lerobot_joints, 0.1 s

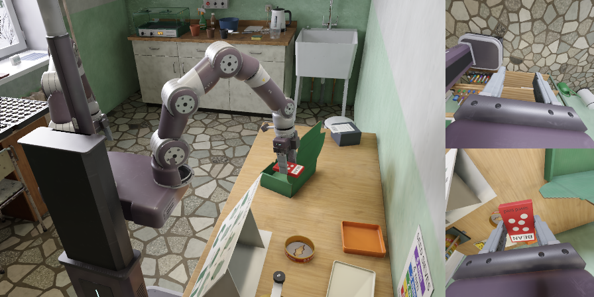R joints 50 18 26 96 -13 36 68, 296 -515 242, -6 -14 -99, 95 -30 -1, 57. L joints 29 24 28 104 19 26 -138, 382 329 170, 5 -13 -99, 100 -3 5, 59. Torso joints 787. Base. Camera -728 -649 947, 80 29 -52, 32 -95 -5
{"right_j1.pos": 50.0, "right_j2.pos": 18.2, "right_j3.pos": 26.2, "right_j4.pos": 96.2, "right_j5.pos": -13.0, "right_j6.pos": 35.9, "right_j7.pos": 67.5, "right_grip.pos": 61, "left_j1.pos": 28.8, "left_j2.pos": 24.2, "left_j3.pos": 28.0, "left_j4.pos": 103.8, "left_j5.pos": 18.7, "left_j6.pos": 26.3, "left_j7.pos": -137.8, "left_grip.pos": 63, "t1.pos": 787.1, "forward.pos": 0.0, "left.pos": 0.0, "turn_left.pos": 0.0}

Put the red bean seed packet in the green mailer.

{"right_j1.pos": 42.3, "right_j2.pos": 18.3, "right_j3.pos": 26.1, "right_j4.pos": 95.4, "right_j5.pos": -12.2, "right_j6.pos": 38.7, "right_j7.pos": 79.3, "right_grip.pos": 58, "left_j1.pos": 28.8, "left_j2.pos": 24.3, "left_j3.pos": 28.0, "left_j4.pos": 103.8, "left_j5.pos": 18.8, "left_j6.pos": 26.3, "left_j7.pos": -137.8, "left_grip.pos": 63, "t1.pos": 787.1, "forward.pos": 0.0, "left.pos": 0.0, "turn_left.pos": 0.0}
